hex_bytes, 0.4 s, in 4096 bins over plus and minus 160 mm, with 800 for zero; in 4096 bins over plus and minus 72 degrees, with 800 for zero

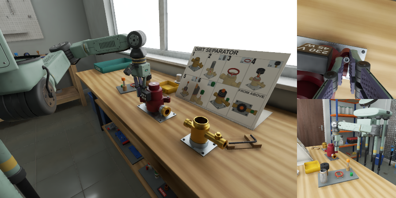R -52 295 655, 0 100 0, -72 0 70, 9. Base. Camera 390, -3 45 89, 100 7 0

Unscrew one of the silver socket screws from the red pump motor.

81883E7FF7F7804259F0C800800800
